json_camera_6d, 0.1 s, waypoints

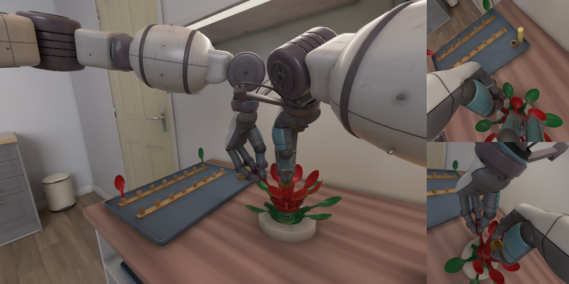R 168 68 480, 7 97 24, 32 -24 92, 17, tips 21 38 153, 33 74 154, 9 76 154. L 118 81 532, 44 89 -11, 58 -38 -73, 0, tips 21 -53 151, 33 -66 155, 9 -65 155. Base. Camera 323, -7 -97 -23
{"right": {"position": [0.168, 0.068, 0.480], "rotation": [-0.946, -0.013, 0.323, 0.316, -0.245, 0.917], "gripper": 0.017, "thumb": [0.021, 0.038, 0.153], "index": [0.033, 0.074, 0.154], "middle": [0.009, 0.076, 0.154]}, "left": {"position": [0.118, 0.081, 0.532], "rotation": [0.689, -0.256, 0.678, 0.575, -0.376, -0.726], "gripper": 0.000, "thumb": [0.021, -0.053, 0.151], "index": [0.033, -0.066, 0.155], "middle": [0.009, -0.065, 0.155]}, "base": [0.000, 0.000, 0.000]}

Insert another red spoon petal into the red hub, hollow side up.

{"right": {"position": [0.167, 0.076, 0.483], "rotation": [-0.948, -0.014, 0.318, 0.313, -0.238, 0.920], "gripper": 0.002, "thumb": [0.024, 0.057, 0.148], "index": [0.031, 0.067, 0.151], "middle": [0.009, 0.069, 0.152]}, "left": {"position": [0.119, 0.082, 0.537], "rotation": [0.694, -0.263, 0.671, 0.570, -0.370, -0.734], "gripper": 0.000, "thumb": [0.024, -0.073, 0.142], "index": [0.030, -0.051, 0.149], "middle": [0.007, -0.052, 0.148]}, "base": [0.000, 0.000, 0.000]}
